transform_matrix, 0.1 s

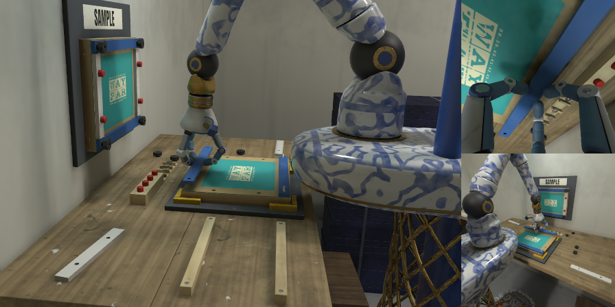R 460 -52 55, 7 -6 -100, 100 1 7, 25, tips 0 -25 132, 14 10 132, -17 10 131. Base. Camera 258 1014 384, 10 -96 -27, -99 -12 3
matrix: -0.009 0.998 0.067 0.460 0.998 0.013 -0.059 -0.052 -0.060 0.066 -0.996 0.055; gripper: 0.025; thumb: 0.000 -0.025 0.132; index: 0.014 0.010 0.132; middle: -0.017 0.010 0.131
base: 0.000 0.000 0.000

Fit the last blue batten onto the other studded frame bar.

matrix: -0.011 0.998 0.067 0.460 0.998 0.015 -0.059 -0.052 -0.060 0.066 -0.996 0.048; gripper: 0.010; thumb: 0.000 -0.017 0.128; index: 0.013 0.002 0.129; middle: -0.017 0.004 0.129
